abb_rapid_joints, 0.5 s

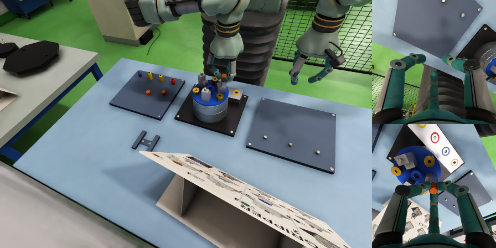R joints 89 8 -79 100 -134 127 123, 432 37 162, 0 0 -100, -24 97 0, 12, tips 0 -15 145, 11 7 145, -12 7 145. L joints 95 57 -81 127 -123 123 -4, 386 260 177, 0 0 -100, 85 -53 0, 39, tips 0 28 147, 24 -14 147, -24 -14 147. Torso joints 381. Base. Camera 937 171 590, -52 -32 -79, -41 91 -10
T_ROB_R: MoveAbsJ [89.3,7.8,-78.5,99.6,-134.0,126.8,122.8], vmax, fine, tool0;
T_ROB_R: g_MoveTo 12.0;
T_ROB_R: Set_thumb [0.0,-14.9,145.3];
T_ROB_R: Set_index [11.1,6.8,145.3];
T_ROB_R: Set_middle [-12.3,7.0,145.4];
T_ROB_L: MoveAbsJ [94.7,57.1,-80.6,126.7,-122.7,123.0,-3.9], vmax, fine, tool0;
T_ROB_L: g_MoveTo 39.3;
T_ROB_L: Set_thumb [0.0,27.5,147.0];
T_ROB_L: Set_index [23.8,-13.6,146.5];
T_ROB_L: Set_middle [-24.4,-13.9,146.9];
Set_torso [381.3];
Set_base [0.0,0.0,0.0];

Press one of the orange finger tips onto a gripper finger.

T_ROB_R: MoveAbsJ [87.5,7.7,-78.4,99.4,-136.0,127.1,121.5], vmax, fine, tool0;
T_ROB_R: g_MoveTo 13.2;
T_ROB_R: Set_thumb [0.0,7.2,132.0];
T_ROB_R: Set_index [-15.2,-8.9,124.8];
T_ROB_R: Set_middle [15.3,-10.1,123.8];
T_ROB_L: MoveAbsJ [93.9,56.9,-80.2,126.3,-123.3,123.1,-4.4], vmax, fine, tool0;
T_ROB_L: g_MoveTo 39.5;
T_ROB_L: Set_index [23.6,-13.2,146.3];
T_ROB_L: Set_middle [-24.2,-13.9,146.9];
Set_torso [383.5];
